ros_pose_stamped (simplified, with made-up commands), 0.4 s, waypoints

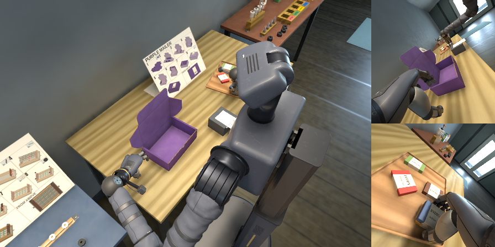R 336 -632 25, 0 1 -100, -4 -100 -1, 66, tips 15 6 124, 21 87 126, 4 87 125, -12 87 121, -28 89 109. L 428 175 161, 8 -37 -93, -20 91 -37, 60, tips 14 -9 124, 24 -84 125, 6 -84 125, -10 -41 66, -21 -39 60. Base. Camera -32 545 1161, 34 -53 -78, -85 -53 0
right_pose: {position: {x: 0.3364, y: -0.6315, z: 0.0246}, orientation: {x: -1.000, y: 0.021, z: -0.001, w: 0.003}}
right_gripper: {position: 0.0656}
right_thumb: {thumb_x: 0.0147, thumb_y: 0.0062, thumb_z: 0.1243}
right_index: {index_x: 0.0212, index_y: 0.0870, index_z: 0.1256}
right_middle: {middle_x: 0.0043, middle_y: 0.0865, middle_z: 0.1250}
right_ring: {ring_x: -0.0125, ring_y: 0.0872, ring_z: 0.1214}
right_little: {little_x: -0.0277, little_y: 0.0890, little_z: 0.1093}
left_pose: {position: {x: 0.4281, y: 0.1752, z: 0.1608}, orientation: {x: -0.107, y: 0.976, z: -0.189, w: 0.019}}
left_gripper: {position: 0.0597}
left_thumb: {thumb_x: 0.0145, thumb_y: -0.0094, thumb_z: 0.1239}
left_index: {index_x: 0.0238, index_y: -0.0839, index_z: 0.1253}
left_middle: {middle_x: 0.0064, middle_y: -0.0843, middle_z: 0.1248}
left_ring: {ring_x: -0.0099, ring_y: -0.0406, ring_z: 0.0657}
left_little: {little_x: -0.0215, little_y: -0.0391, little_z: 0.0596}
base: {forward: 0.0000, left: 0.0000, turn_left: 0.000}

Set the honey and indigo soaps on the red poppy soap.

right_pose: {position: {x: 0.3364, y: -0.6316, z: 0.0205}, orientation: {x: -1.000, y: 0.021, z: -0.001, w: 0.003}}
right_thumb: {thumb_x: 0.0146, thumb_y: 0.0063, thumb_z: 0.1243}
right_index: {index_x: 0.0212, index_y: 0.0872, index_z: 0.1256}
right_middle: {middle_x: 0.0044, middle_y: 0.0871, middle_z: 0.1250}
right_little: {little_x: -0.0277, little_y: 0.0890, little_z: 0.1094}
left_gripper: {position: 0.0601}
left_thumb: {thumb_x: 0.0146, thumb_y: -0.0091, thumb_z: 0.1239}
left_index: {index_x: 0.0238, index_y: -0.0839, index_z: 0.1250}
left_middle: {middle_x: 0.0063, middle_y: -0.0845, middle_z: 0.1248}
left_ring: {ring_x: -0.0099, ring_y: -0.0406, ring_z: 0.0654}
left_little: {little_x: -0.0210, little_y: -0.0392, little_z: 0.0590}
